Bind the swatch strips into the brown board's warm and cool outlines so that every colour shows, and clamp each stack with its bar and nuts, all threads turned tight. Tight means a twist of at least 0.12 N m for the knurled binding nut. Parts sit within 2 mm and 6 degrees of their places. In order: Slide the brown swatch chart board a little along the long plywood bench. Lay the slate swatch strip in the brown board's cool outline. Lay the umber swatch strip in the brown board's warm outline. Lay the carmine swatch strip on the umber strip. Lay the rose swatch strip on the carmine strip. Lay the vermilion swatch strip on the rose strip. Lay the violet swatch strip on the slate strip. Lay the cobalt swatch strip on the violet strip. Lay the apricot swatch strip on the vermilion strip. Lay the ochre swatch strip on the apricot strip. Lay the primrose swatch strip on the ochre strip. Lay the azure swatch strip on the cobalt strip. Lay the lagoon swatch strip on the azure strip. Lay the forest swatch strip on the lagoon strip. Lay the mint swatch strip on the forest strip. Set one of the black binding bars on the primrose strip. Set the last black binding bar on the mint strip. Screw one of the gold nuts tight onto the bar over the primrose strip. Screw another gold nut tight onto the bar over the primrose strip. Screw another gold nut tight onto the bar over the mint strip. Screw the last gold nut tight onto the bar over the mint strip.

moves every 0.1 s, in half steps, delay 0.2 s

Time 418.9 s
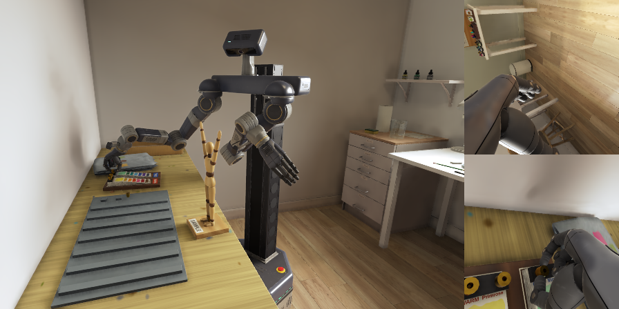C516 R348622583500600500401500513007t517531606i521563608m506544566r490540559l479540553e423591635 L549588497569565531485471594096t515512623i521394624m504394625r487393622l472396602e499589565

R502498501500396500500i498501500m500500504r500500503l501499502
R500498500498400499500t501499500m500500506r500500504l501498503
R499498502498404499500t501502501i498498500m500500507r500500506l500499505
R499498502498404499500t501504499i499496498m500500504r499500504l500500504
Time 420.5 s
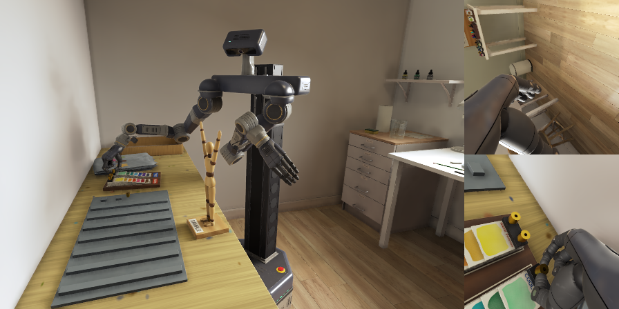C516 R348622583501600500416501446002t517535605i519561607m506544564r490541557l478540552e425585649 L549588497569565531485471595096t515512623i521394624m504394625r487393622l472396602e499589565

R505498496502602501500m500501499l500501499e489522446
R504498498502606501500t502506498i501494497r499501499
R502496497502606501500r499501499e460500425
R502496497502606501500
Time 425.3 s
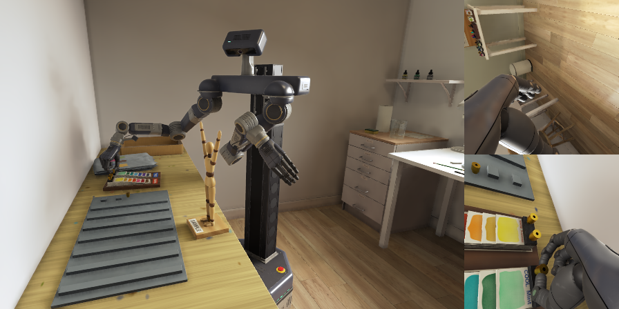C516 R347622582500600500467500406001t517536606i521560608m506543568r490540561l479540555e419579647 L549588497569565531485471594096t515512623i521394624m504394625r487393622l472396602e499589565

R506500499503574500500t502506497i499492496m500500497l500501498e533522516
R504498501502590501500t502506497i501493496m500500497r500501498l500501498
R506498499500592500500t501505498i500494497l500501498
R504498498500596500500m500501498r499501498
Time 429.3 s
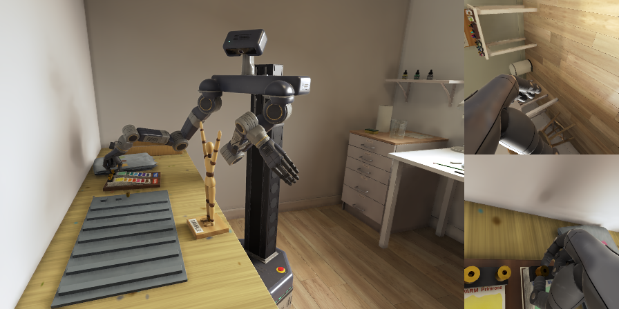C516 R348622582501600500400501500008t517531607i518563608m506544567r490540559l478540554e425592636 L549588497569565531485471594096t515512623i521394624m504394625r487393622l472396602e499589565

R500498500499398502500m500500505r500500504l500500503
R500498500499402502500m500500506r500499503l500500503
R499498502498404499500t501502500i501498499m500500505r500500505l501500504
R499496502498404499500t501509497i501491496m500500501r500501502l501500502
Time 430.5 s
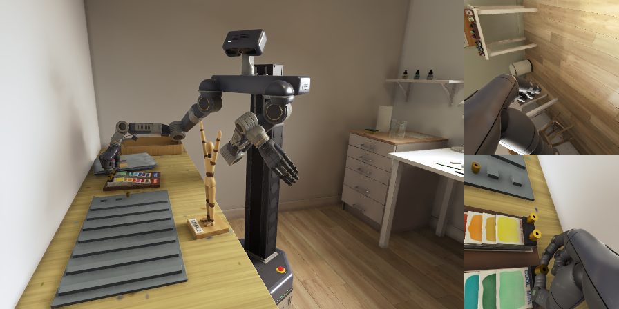C516 R348622582500600500464500407002t517535606i518560608m507543569r491540561l479540555e419580647 L549588497569565531485471594096t515512623i521394624m504394625r487393622l472396602e499589565

R506500499502592501500t501508495i500491495m500500497r499500497l500500498
R506500499500596500500t501506497i500493497m500500497l500500498
R506500499500600500500t501506497i501494497m500500497r500501498e510530468
R504498498500604500500t501505498m500501498l500501499
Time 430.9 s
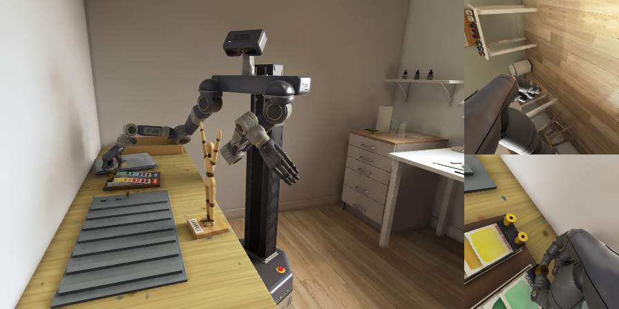C516 R348622582500600500415500448002t517535606i518560608m507543565r490540558l479540553e427587647 L549588497569565531485471594096t515512623i521394624m504394625r487393622l472396602e499589565

R504498498502606501500i501495498l500501499
R504498498502606501500t502505498m500501499r500501499e465502428
R502498497502606501500t502504498r500501499
R502498497502604501500t501504498i500496498e451480416
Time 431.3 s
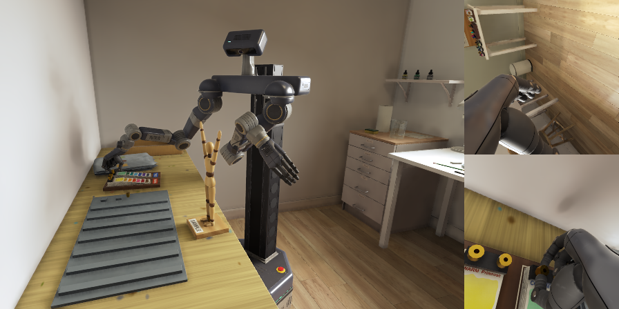C516 R349622582501600500405501533003t517534606i518560608m507545563r490541557l478541551e423591635 L549588497569565531485471594096t515512623i521394624m504394625r487393622l472396602e499589565

R502498497502570501500t500502499i500499499
R502498497502522501500t499500500i500501500r500499501
R500498500501468498500t500498500i500502500
R500498503501422498500t501497501i500503500e530512561
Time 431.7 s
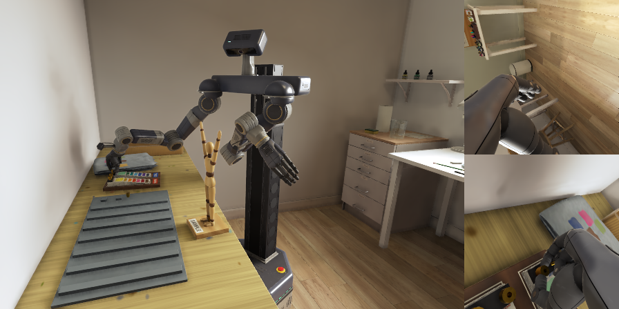C516 R349622582500600500425500567004t516534606i518561608m507545563r490542556l478541551e417589624 L549588496569565531485471594096t515512623i521394624m504394625r487393622l472396602e499589565

R502498504500400500500t501497501
R502498501500396500500t500498500e538504574
R500498500500396500500m500500501l500500501
R500496500498396499500m500499505r500500502l500499501
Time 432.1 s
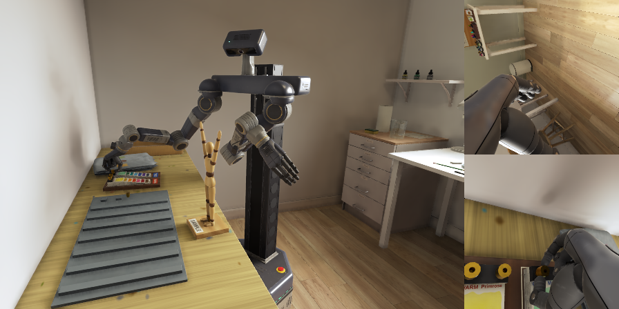C516 R348622582501600501400501506008t517531607i518563608m507545563r490541557l478541551e425591638 L549588497569565531485471594096t515512623i521394624m504394625r487393622l472396602e499589565

R500496500498398499500t501500500m500498507r500501505l500498505e499470550
R500498503497402500500i500499500m500499509r500500509l501498508
R500498503497406500500m500500507
R499496502497406500500t501507497i501493497m500501503r500499503l501500502
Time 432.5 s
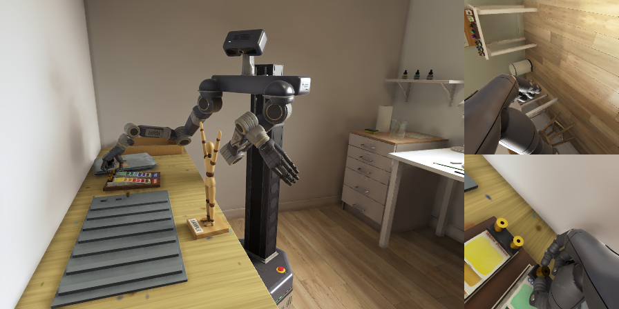C516 R348622582501600501424501435008t517530606i518563608m507543570r490541562l478539556e425585648 L549588497569565531485471594096t515512623i521394624m504394625r487393622l472396602e499589565

R500496497497440500500t500504500i500498500m500501502r500500501l500500501
R501496498500514500500t501510496i502490495m500500499r500500498l500500499
R504496501502570501500t502516492i503485491m500500497r500500497l500500497e528520512
R506498502499588502500t502518490i503484489l501500497
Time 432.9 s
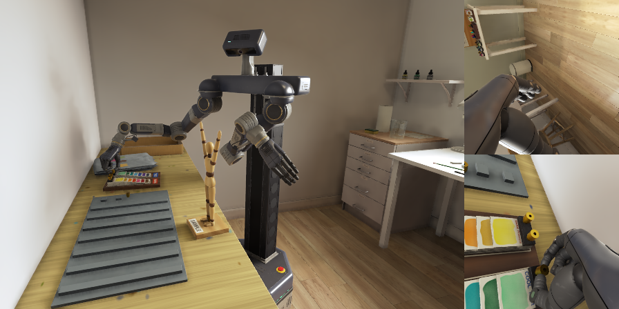C516 R348622582501600501450501413003t518534605i518560607m507544573r490540565l479539559e421581648 L549588496569565531485471594096t515512623i521394624m504394625r487393622l472396602e499589565

R506498499499592502500t502517491i503484490m500500497r500500497
R504498498500596500500t502514492i502484491m500500497r499500497l501501498
R505498496500602500500t502513493i501486492m500500497l500500498e493524451
R504498498502606501500t502511494i501488493m500500497r500500497l500500498
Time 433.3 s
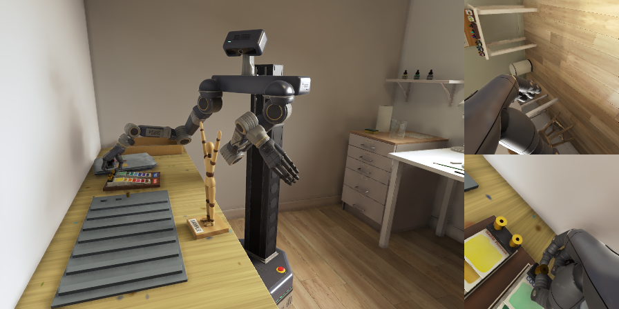C516 R348622582501600500403501474002t517535606i520560608m507544569r490540561l479540555e427588646 L549588497569565531485471595096t515512623i521394624m504394625r487393622l472396602e499589565

R502498497502606501500t503510495i501489494m500500497r500501497l500500498
R501498498502606501500t502508496i502491495m500500497l500501498e455490419
R502498497502604501500t502507496i501493496l500500498
R501496498502570501500t501503499i501497499m500500501r500499500l501500500
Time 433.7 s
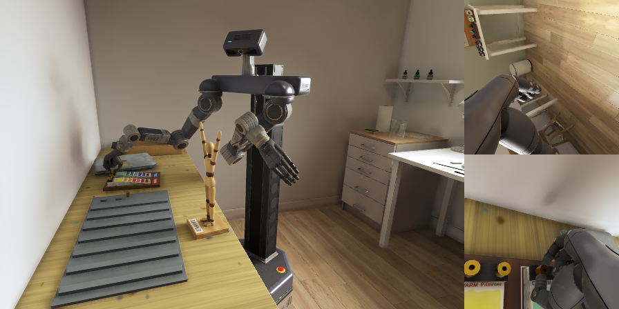C516 R349622582500600500409501542002t517535606i518560608m507544565r490541558l479540553e420589631 L549588496569565531485471594096t515512623i521394624m504394625r487393622l472396602e499589565

R501496498503522500500t500499500i500501500r500499501l500499501
R500496500501468498500t500498500i500502500
R499498502500422500500t500497500i499503500r500500501l500500501e528510564
R500498503500400500500t500498500
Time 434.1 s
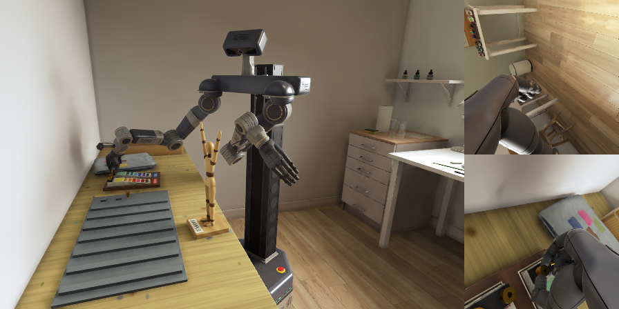C516 R348622581500600500419500559004t517533606i518561608m507544566r490540559l478539553e418589626 L549588496569565531485471594096t515512623i521394624m504394625r487393622l472396602e499589565

R503498502500396500500e537504575
R502498501498396499500
R502500501498394499500m500500503r500500502l500500502
R500498500500398500500m500500505r500500504l500500503e499468550
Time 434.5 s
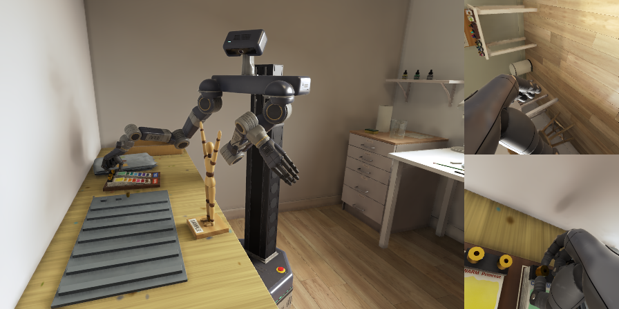C516 R348622582501600500401501487007t517531606i518563608m507544566r490540559l479540554e426589642 L549588497569565531485471594096t515512623i521394624m504394625r487393622l472396602e499589565

R499498502499402502500t501500501i500499500m500500508r500500504l501499504
R499498502498404499500t501502500i500497499m500500505r500500505l501500504
R499496502498406499500t502510496i502490495m500500501r500500501l501500501
R500494497497422500500t501503499i501497499m500500501r500500502l500500502
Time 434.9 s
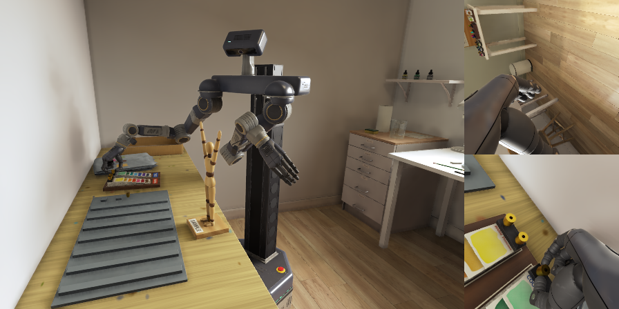C516 R348622582501600501437501423007t517531606i518563608m507543573r490540564l479539558e423582650 L549588497569565531485471594096t515512623i521394624m504394625r487393622l472396602e499589565

R501496498497460500500t501509496i502490495m500500498r500500499l500500499
Rt501515492i503485491m500500497r500500497l500500497
R504496501l501500497
Rm500500497r500500497l501501497
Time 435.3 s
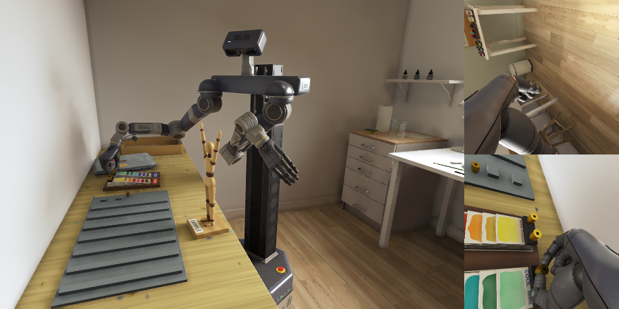C516 R347622582500600500467500405002t518535605i518561607m507543572r490540564l479539558e418578648 L549588496569565531485471594096t515512623i521394624m504394625r487393622l472396602e499589565

R504496501500518500500t502512494i502486493m500500497r500500497l501501498
R506498499500554500500t502510494i501488493m500500497l500500498e531530505
R506498499502582501500t503509495i501489494m500500497r500500497l500500498
R506498499502594501500t503508496i500491495m500500497r500501497l500500498
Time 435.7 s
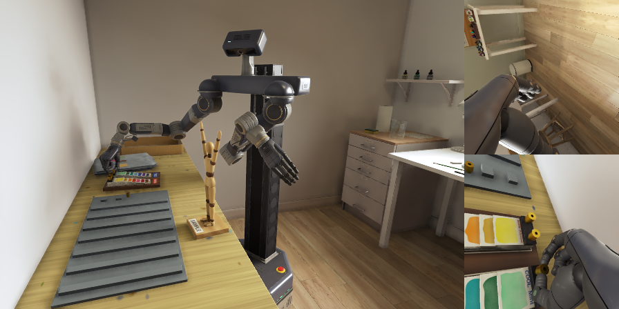C516 R348622582501600500443500418002t516535606i519561608m507543567r491540560l479540554e421581649 L549588497569565531485471594096t515512623i521394624m504394625r487393622l472396602e499589565

R506498499500598500500t503507497i501492496m500500497l500501498
R504498498500602500500m500500497
R504498498502604501500t502506497i501493497m500501498r499501499l500501499
R504498498502606501500t502506497l500501499
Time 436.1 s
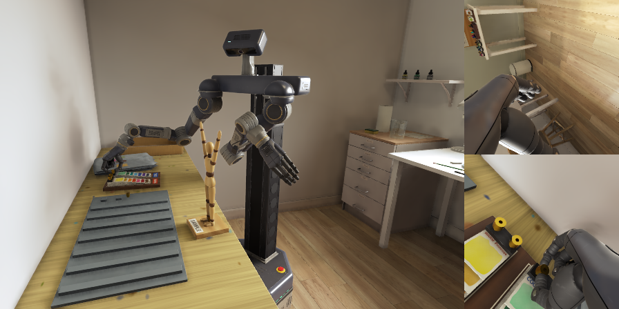C516 R348622582501600500403501477002t517535606i518560607m507544564r491541557l479540552e427589644 L549588497569565531485471594096t515512623i521394624m504394625r487393622l472396602e499589565

R502496497500606503500t502505497i501494497m500501499r499501499
R502496497502606501500r500501499l500501499e455488422
R502496497502600501500t501504498i500496498
R502496497503562502500t500502500i500499500
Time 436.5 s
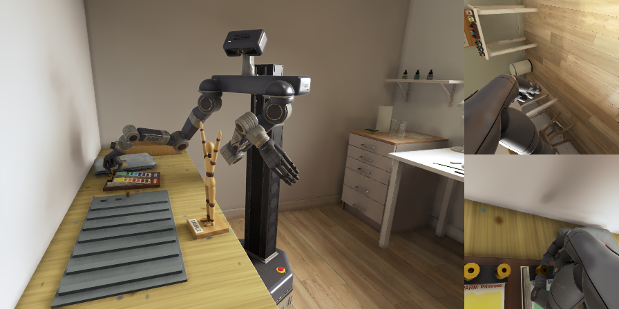C516 R349622582501600499415501553003t517534606i518560607m507545563r490542556l478542551e421591629 L549588497569565531485471594096t515512623i521394624m504394625r487393622l472396602e499589565

R501496498502512501500t500499500i500501500r500499501l500499501
R500496500500458500500t500498501i500502500e515506535
R502498501500416500500t500497501i500503500
R502498501500398500500i500502500e540512575
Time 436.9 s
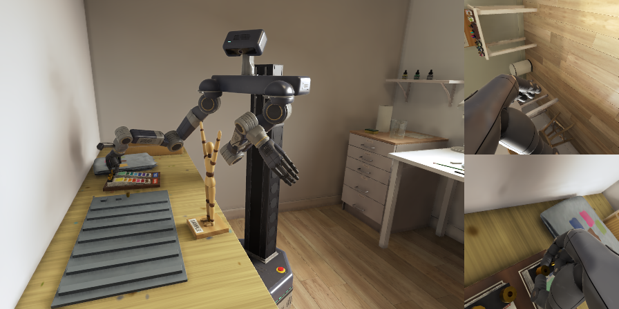C516 R348622581501600500417501556005t517533606i518562608m507545563r490541557l478541552e419590626 L549588496569565531485471594096t515512623i521394624m504394625r487393622l472396602e499589565

R502498501500396500500t500499500
R502498501500396500500t500499499m500499505r500500502l501499502e525490565
R500498500499396502500m500498507r500501504l501499504
R499498502497400500500m500499509r500499505l500499503
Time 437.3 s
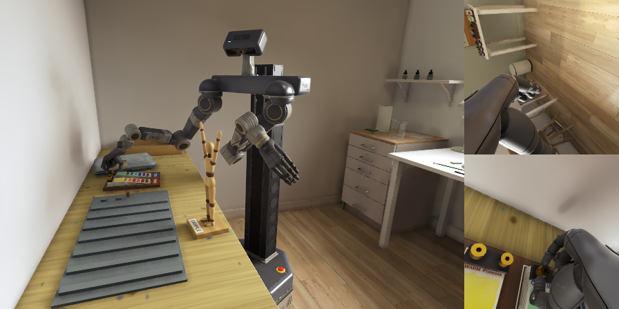C516 R348622582501600501402501482008t517531606i518563608m507544563r490541557l478541552e427590641 L549588497569565531485471594096t515512623i521394624m504394625r487393622l472396602e499589565

R499498502498404499500t500502501i500497500m499500508r500499507l500499506
R499498502498406499500t501504499i501496498m500501504
R500496500497406500500t500501501i500498500m500500503
R501496498497454500500t501504498i501495498m500501500l501500501
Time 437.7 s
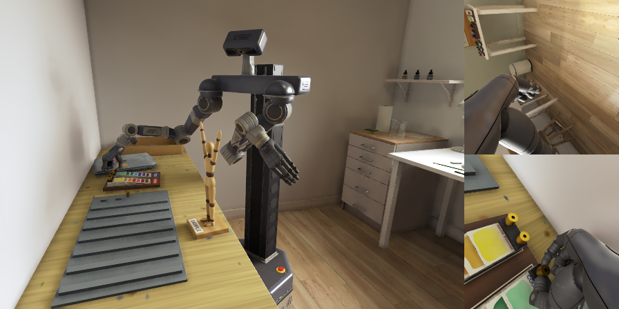C516 R348622582501600501440501420006t517532606i518562608m506543573r490540565l478539558e423583648 L549588497569565531485471594096t515512623i521394624m504394625r487393622l472396602e499589565

R503496500500532500500t501511495i502488494m500500497r500500498l501501498e512506511
R506496502502580501500t502516491i503485491r500500497
R506496502499594502500t501511494i502489494m500500497l501500497
R504496501499598502500t502512494i502487493m500500497r500500497l501500498
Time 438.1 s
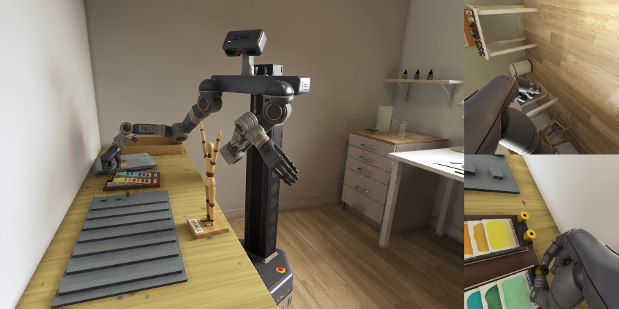C516 R348622582501600501434501425003t517534606i518560607m506544571r490540564l479540558e424583649 L549588496569565531485471594096t515512623i521394624m504394625r487393622l472396602e499589565

R504496498502602501500m500500497r500500497l500500498
R504496498502604501500t502511495i502488494m500500497l500500498e488520445
R504496498500606503500t502509496i502490495m500500497r500500497l500500498
R502496497500606503500t502507496i502491495m500500497l500501498e462498426
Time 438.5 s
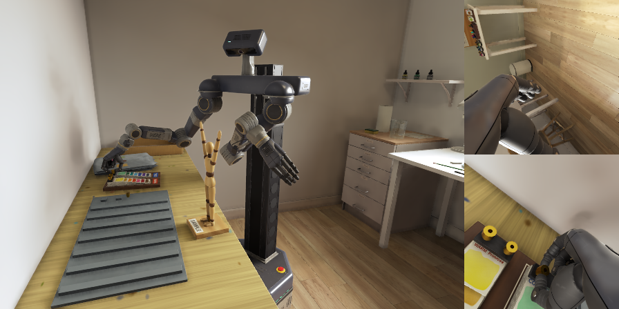C516 R348622582501600500400501491002t517535606i518560608m506544568r490540561l479540555e426590641 L549588497569565531485471594096t515512623i521394624m504394625r487393622l472396602e499589565

R502496497502608501500t502506497i501493496m500500497r500501497l500501498
R502496497502594501500t501504498i501496498m500500499r500500499l500500499
R502496497502552501500t500501500i500499500m500500501r500500501l500499501
R501496498500500500500t500499500i500501500m500500502
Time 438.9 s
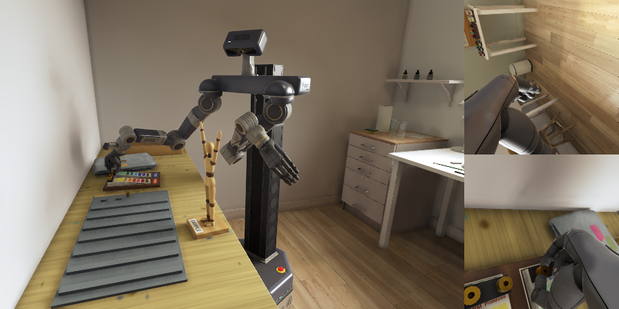C516 R349622582500600500424500566003t516534606i518560608m507544565r490540558l479540553e418589625 L549588496569565531485471594096t515512623i521394624m504394625r487393622l472396602e499589565

R502496501500448500500t500498500i499503500e518506544
R502498501500412500500t501497500
R502498501500398500500t500498500e539508577
R502498501500396500500i500501500
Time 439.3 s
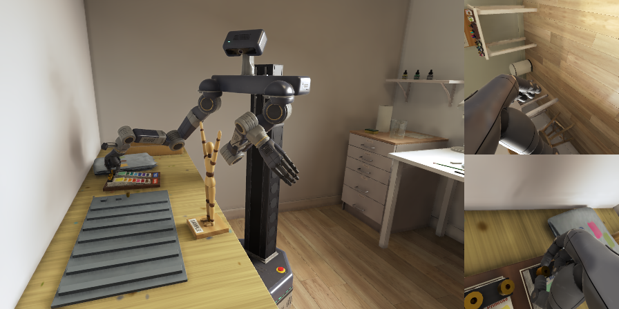C516 R348622581501600500407501536006t517532606i518563608m506544567r490540560l478539554e421590632 L549588497569565531485471594096t515512623i521394624m504394625r487393622l472396602e499589565

R500498503500396500500m500500503r500500502l500500502
R499498502500396500500t501500500m500500505l500500503e507474556
R500498500498400499500t501499500m500500506
R499498502498404499500t501503500i500496500m500500505r500500505l501500504
